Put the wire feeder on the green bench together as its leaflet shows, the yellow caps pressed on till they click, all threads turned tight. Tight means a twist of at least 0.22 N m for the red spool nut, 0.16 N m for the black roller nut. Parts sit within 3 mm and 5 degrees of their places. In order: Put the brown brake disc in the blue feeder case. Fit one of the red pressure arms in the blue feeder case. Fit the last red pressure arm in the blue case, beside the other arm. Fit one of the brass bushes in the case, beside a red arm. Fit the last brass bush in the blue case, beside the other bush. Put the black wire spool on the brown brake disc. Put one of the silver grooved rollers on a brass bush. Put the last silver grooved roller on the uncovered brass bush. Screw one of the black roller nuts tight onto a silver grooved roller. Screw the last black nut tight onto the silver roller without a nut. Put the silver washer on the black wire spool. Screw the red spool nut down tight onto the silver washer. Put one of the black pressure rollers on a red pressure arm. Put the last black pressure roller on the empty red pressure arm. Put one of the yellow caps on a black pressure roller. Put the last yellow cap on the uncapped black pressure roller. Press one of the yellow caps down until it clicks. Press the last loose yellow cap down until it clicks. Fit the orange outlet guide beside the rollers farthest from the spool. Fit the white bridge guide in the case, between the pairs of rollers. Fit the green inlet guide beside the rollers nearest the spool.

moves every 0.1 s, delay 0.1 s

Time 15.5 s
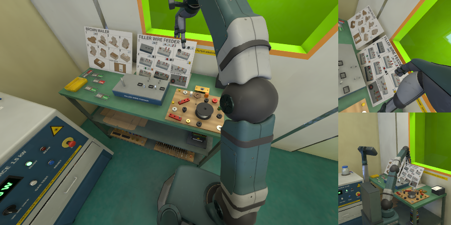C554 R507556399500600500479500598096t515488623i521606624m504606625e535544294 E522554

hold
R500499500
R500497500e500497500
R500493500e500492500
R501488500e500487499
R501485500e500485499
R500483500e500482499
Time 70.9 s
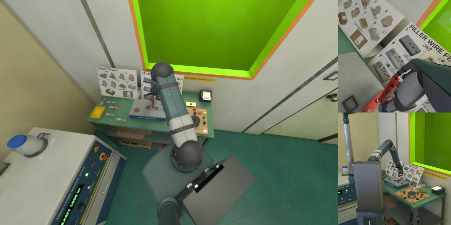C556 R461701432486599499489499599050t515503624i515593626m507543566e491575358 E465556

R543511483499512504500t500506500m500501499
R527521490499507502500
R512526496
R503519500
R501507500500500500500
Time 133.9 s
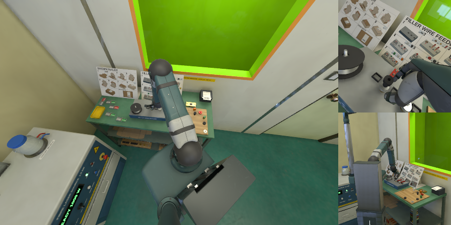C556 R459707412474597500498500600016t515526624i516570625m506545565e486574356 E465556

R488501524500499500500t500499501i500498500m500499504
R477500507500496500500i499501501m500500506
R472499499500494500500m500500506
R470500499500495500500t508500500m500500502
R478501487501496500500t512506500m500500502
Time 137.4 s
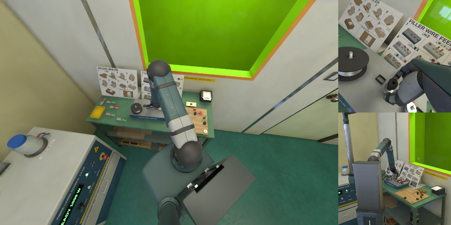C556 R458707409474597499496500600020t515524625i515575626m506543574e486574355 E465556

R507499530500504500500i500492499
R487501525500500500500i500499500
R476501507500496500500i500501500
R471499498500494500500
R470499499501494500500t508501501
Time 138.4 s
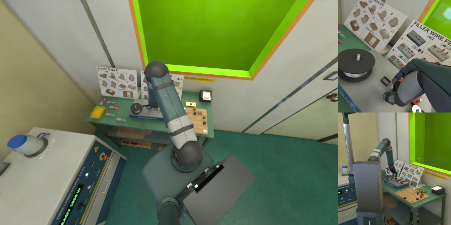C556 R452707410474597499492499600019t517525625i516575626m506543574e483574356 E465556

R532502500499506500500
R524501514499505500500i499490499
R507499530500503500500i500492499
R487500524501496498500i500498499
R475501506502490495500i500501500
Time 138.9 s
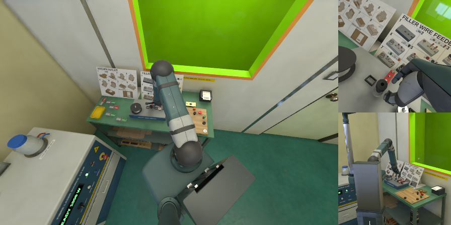C556 R459707417474597500499500600017t516524624i515568625m506543574e487575358 E465556

R469499497503486494500
R468499496504486495500
R480501484504488495500t509507500
R499501469503490495500t506508500
R516499477503493495500t501502500
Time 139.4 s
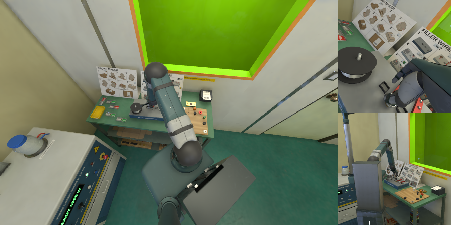C556 R449708410485599500475496597018t517524624i515570626m506543574e481575354 E465556

R523499497503496495500t499500500
R527501508503498494500t498499500
R531501509502499494500i499496499
R518500519502497494500i499491499
R496499531503494494500i500493499
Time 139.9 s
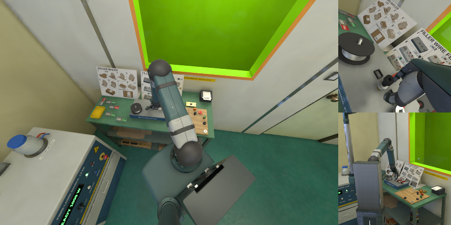C556 R459707413494600505468494595018t515524625i515571626m506543574e485574356 E465556

R479501519503490494500i500498500
R474501497503487494500i500501500
R472499485504486495500
R470499487504487495500
R477500494502491497500t510507500
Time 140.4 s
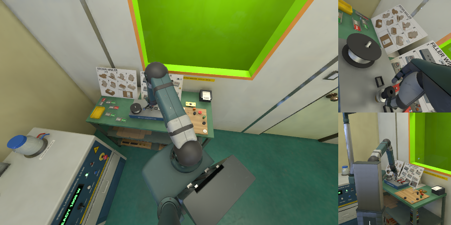C556 R449707415502600510450493586025t509517625i515570625m506543574e480576356 E465556

Rt507510499
R499500500t502503499
Rt499500500
Rt498499500
hold
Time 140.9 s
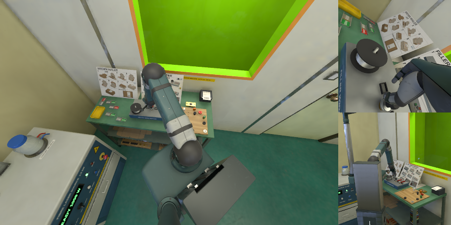C556 R445707414504599511446493584017t516524624i515570625m506543574e478576354 E465556

R499500500
R499500500
hold
hold
hold
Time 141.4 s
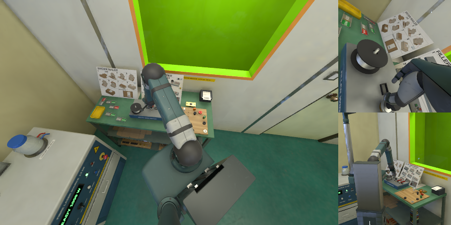C556 R445708414504599511446493584017t516524624i515570625m506543574e478577354 E465556

hold
R511500483502497498500
R521500470503495496500
R524500483503495494500
R523500507503497494500
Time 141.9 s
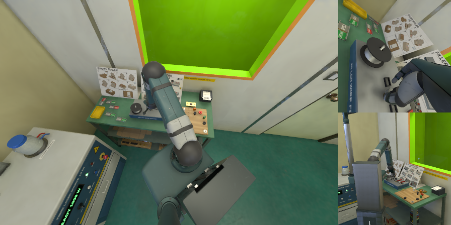C556 R450707407507599514442493581017t516524624i515570625m506543574e479574353 E465556

R524501519503498494500
R526502521503499494500
R513501528503496494500i496496499
R490501529503492494500i499493499
R475500510503489494500i500498500
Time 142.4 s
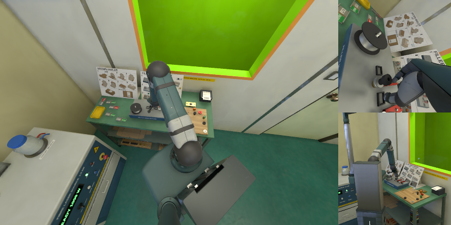C556 R456708417516597520435495576018t516524624i515571625m506543574e482575355 E465556

R475500486503487494500
R478499476504486495500t501500500
R480499478504487495500t508505500
R495500489503492495500t512510500
R515500500503497495500t507512499
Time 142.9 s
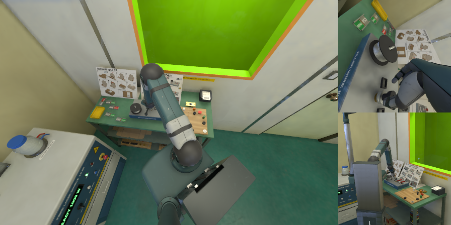C556 R447708412521593531419499559020t515522625i515570626m506543574e477576354 E465556

R522501505t502504500
R512500503501500499500t499501500
Rt497500500
Rt498499500
Rt498504500i500495500
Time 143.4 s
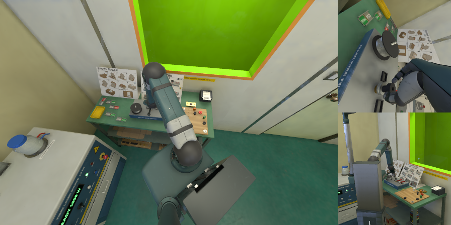C556 R452708413523592532419500559017t517525624i515570626m506543574e479575354 E465556

Rt499500500
R501500500499501501500i500494500
R500499501494509505500i500494500
R500499503488517510500t500504499i500496499
R502499504486522513500t501513497i502489496m500500498
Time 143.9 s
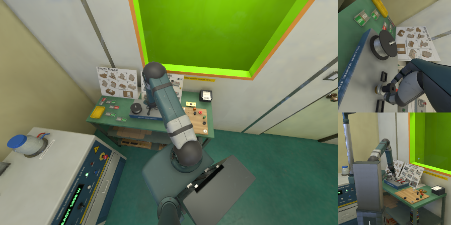C556 R453708413520595522427500568013t515525624i515564626m506543574e480575354 E465556

R502499503488523513500t501520494i503482493m500500497
R502499502490523514500t502522493i503480492m500500497
R503499502491523514500t504522494m500500497
R504499502493523514500m500500497
R505499502494523515500t509522494m500500497
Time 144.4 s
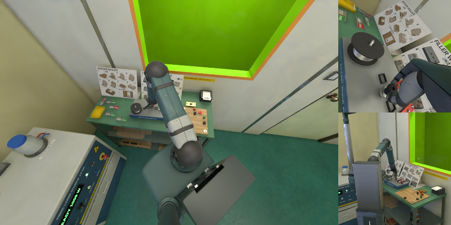C556 R452708413500600500460500592010t509527624i515562625m507544570e482575355 E465556

R506499501495523516500t511522493i503481493m500500497
R506500501496523516500
R508500500497523517500m500500497
R508500500498522517500
R508500500499515512500t505519494m500500497
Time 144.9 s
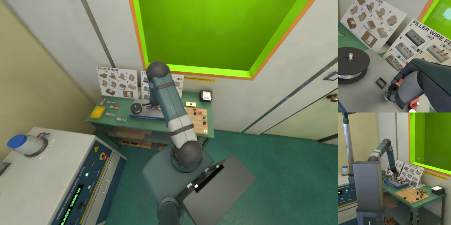C556 R452708413470596500498500600008t514530623i516562625m507544565e484576356 E465556

hold
Rt499514496i503484494m500501498
R508499499
Rt498510497i502488496
Rt499504499i500496499
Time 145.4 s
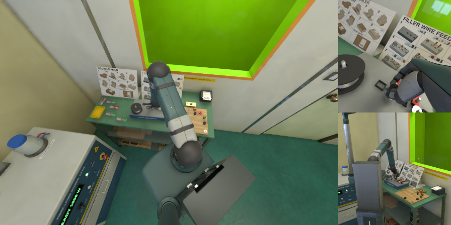C556 R453708414466594501504500600004t521533623i517560625m507545563e484576357 E465556

Rt499499500i499501500m500499501
Rt499497500i499503500
Rt498496499i498504499
R503499499t495492500i499507500m500499505
R500499499500497498500t492492500i499509500m500500506
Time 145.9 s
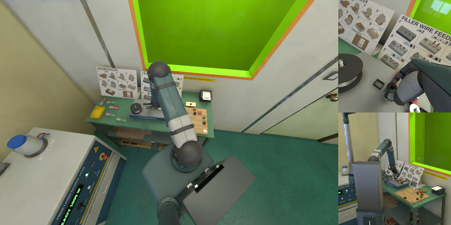C556 R453708414466594501505500600012t522527624i516566625m507544564e484576357 E465556

R498499500501487489500t492492500m500499507
R496499500502475480500t497497500i500503500m499500506
R495499500505468476500
R495500499507466476500t501501501i500499500m500501503
R496500498509466478500
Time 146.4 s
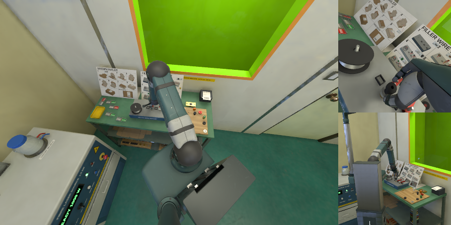C556 R453708413493600499469499595023t515520624i515573625m506543573e483575356 E465556

R497500498510469480500
R498500498508480488500t500501500
R499500499
hold
R500500500500500500500
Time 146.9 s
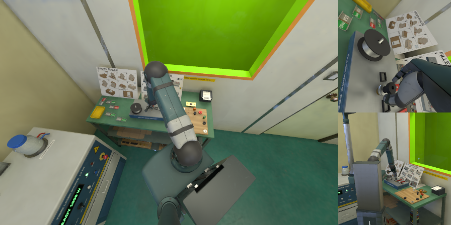C556 R453708413514598512438500578022t515521624i515573625m507544574e481575355 E465556

hold
Rt500505500i500496500
hold
R500500500499502501500i500496500
R501500501496509506500t500504500i500496500
R502499502493518511500t500504500i500496500
R502499502492523514500t500501500i500496500
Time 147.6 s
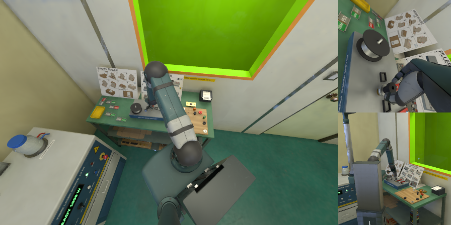C556 R453708413512599509442500581014t515526624i515568625m507544574e481575355 E465556

R502499502492524515500t500499500i500498500
R503500502494524515500t502509498i501493498m500500499
R504501501495522515500t502516495i502487496m500500497
R503500500498514510500t501512497i501492498
R502500500m500500497
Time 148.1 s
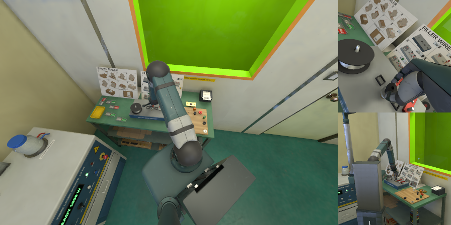C556 R453708413484599497482500598011t514529624i516565625m507544572e483575356 E465556

Rt503511497i501490497m500500497
R501500500500500500500t503514496i501487496m500500497
Rt503516495i501485495m500500497
R502500500499502501500t503519494i502482494m500500497
R503500500499510507500t504521493i503480493m500500497
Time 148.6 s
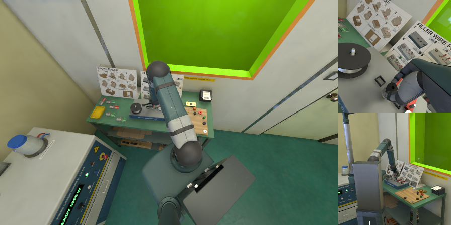C556 R453708413483598497484500599010t514529624i515565625m507544568e483575356 E465556

R504500500499518514500m500500497
R505501499500523520500m500500497
R505501498501522520500
R503501499501514514500
Rt507520494m500501499
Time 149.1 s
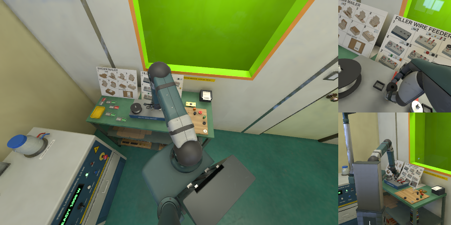C556 R453708413456590507516500599009t511530623i516565625m507544564e484577357 E465556

hold
hold
hold
R502500500t509520494
R503500500
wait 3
Rt510529488i504472488
R503500500500501501500t510532486i505469486
R503501500501506506500t510533486i504467485
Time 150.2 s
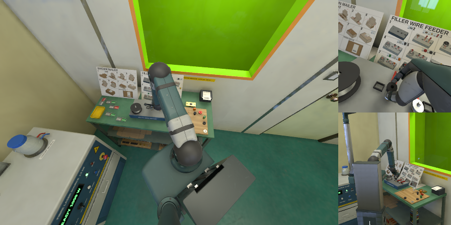C556 R454708413456589507516500599009t512531623i517565625m507545563e484578358 E465556

R503501500503511512500i503467484
R504502499505514518500t510533486
R504503498506514519500
R504502499504509514500t513533486i505468485
hold
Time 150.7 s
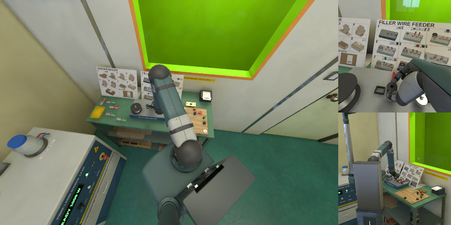C556 R454708413440577521532500595008t511531623i517565625m507545563e484583360 E465556

hold
hold
Rt507518495i503483495
Rt499500500i501500500
Rt500498500i500502500
Rt500496500i499504500
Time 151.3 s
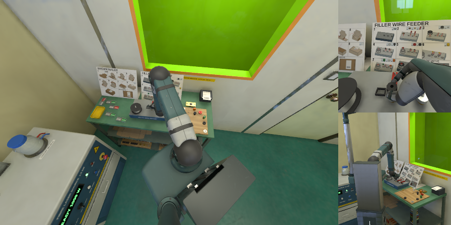C556 R454708413437574524535500593010t512530624i516566626m507545563e484584360 E465556

Rt501491500i499506500m500499503
Rt502491500i499507500m500499506
Rt503495501i500503500
R500500500500500500500m499500506
Rm499500506
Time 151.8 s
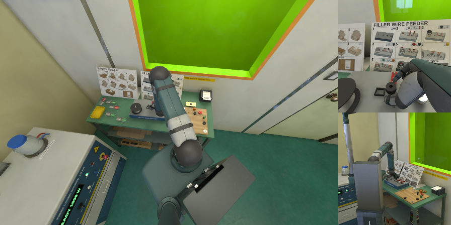C556 R454708413437574524536500593023t514521624i515574626m507544568e484584361 E465556

Ri500499500
R500499500
hold
R498499501498493490500
R496498504494480473500
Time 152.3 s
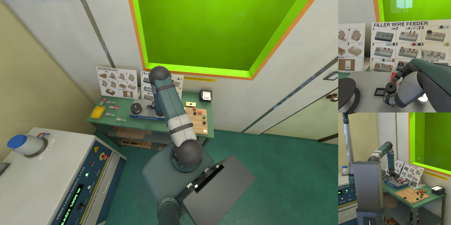C556 R454708413438574524535500594022t515521625i515573626m506543574e484583360 E465556

R495496505493469463500
R495495503496464463500
R494497501500463467500
R494498500504463471500
R495499499508463474500
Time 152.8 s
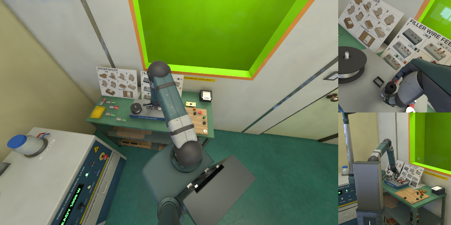C556 R453708413486599498479500598022t515521625i515573626m506543574e483575356 E465556

R496500498511463476500
R496500496515463477500
R496501495519463478500
R497501495517471483500
R498501497510485491500
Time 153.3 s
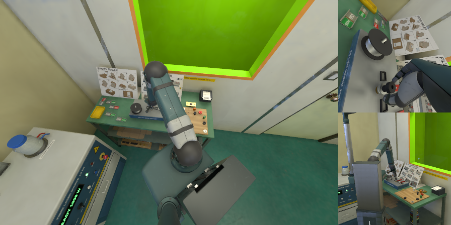C556 R453707413520596522428499569022t515521625i515573626m506543574e480575354 E465556

R500501499
hold
hold
Rt500506500i500494500
hold
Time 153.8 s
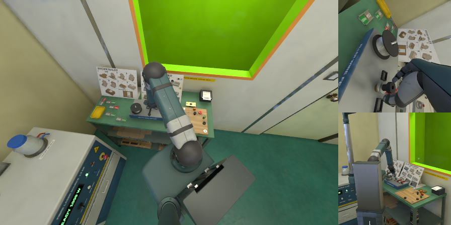C556 R453708413524592533419500559021t515522625i515572626m506543574e479575354 E465556

Rt500506500i500494500
Rt500506500i500494500
Rt500505500i500494500
Rt501505498i501494498
Rt501515495i502485495m500500498
Rt502524491i504476491m500500497
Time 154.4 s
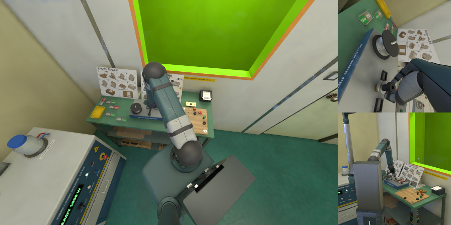C556 R453708413524592533419500559012t515528625i515566626m506544574e479575354 E465556

R500499501496505503500t502526490i504475490
R500498502491513508500t502525491i504474490m500500497
R501498503487520512500m500500497
R502498503487523513500m500500497
R502498503489523513500t504525491m500500497
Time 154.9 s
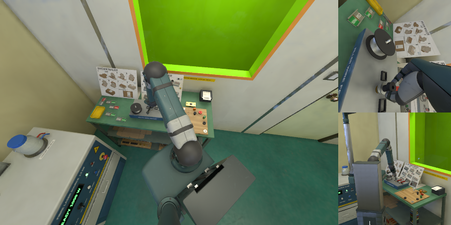C556 R453708413519596519430500571010t514529624i515564625m506544570e480575354 E465556

R503498503491523514500
R504499502492523514500t508526491i504477491m500500497
R505499502493523514500
R505499501494523515500t511526491m500500497
R505500501496523516500
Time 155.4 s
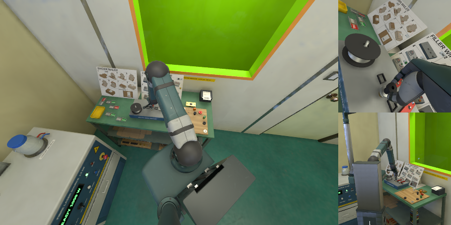C556 R453708413497600499464500593009t508530624i515563625m506544565e483575355 E465556

R506500500497523517500t514525491m500501498
R507500499498523518500t517525491
R507501499499518515500
R506501499499510508500t520525491
R502500500
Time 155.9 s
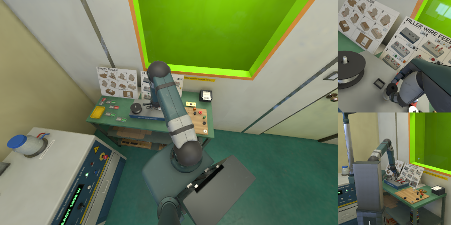C556 R453708413467594501503500600007t507532623i515564625m506545563e484576357 E465556

Rt515523492
hold
Rt508512497i502488496
Rt500500499i500500501
Rt500498500i500502500
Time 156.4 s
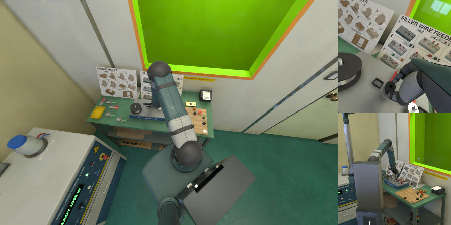C556 R454708413467594501504500600007t509532623i515564625m506545563e484576357 E465556

Rt501496500i500504500
Rt504493501i500506499m500500502
Rt507492502i500506500m500499507
R498500500501493494500t508492501i500503500m500498508
R497499501502481484500t504497501m500499507
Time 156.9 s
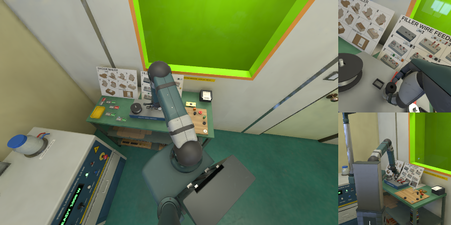C556 R454708413467594501503500600019t512523624i515572625m506544567e484576357 E465556

R496499501503471477500i500499500m500500502
R496499500505467476500t500501500m500500502
R496499499508466477500t500501500m500500502
R496500497510466478500
R496500497509474484500m500501502
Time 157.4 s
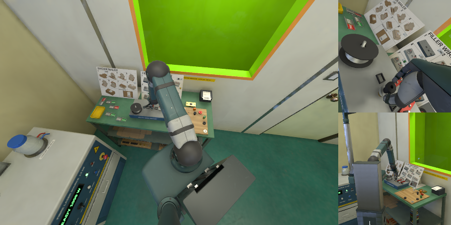C556 R454707414505600503453500588020t515522624i515572625m506543572e482574355 E465556

R497500498505486492500
hold
R500500500
hold
hold
